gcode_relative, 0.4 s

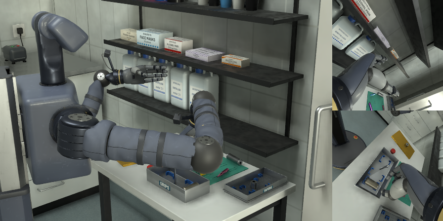R 464 -76 906, 12 -26 -96, -29 92 -28, 20, tips 15 22 124, 15 71 125, 7 44 68, -10 41 59, -22 40 54. L 499 349 1108, 49 -86 9, -87 -50 0, 96, tips 15 12 123, 21 -106 124, 4 -106 125, -13 -107 122, -28 -104 102. Camera -145 -1388 1589, 35 88 -33, 93 -37 -2

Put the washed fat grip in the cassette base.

T1 G91 G1 X40.5 Y75.3 Z-8.6 A7.9 B-7.9 C3.9 S19.2
T1 M100 (middle) -0.2 -0.8 4.2
T1 M100 (ring) 0.1 -0.9 4.8
T1 M100 (little) -0.3 0.8 3.6
T2 G91 G1 X-0.1 Y0.1 Z0.0
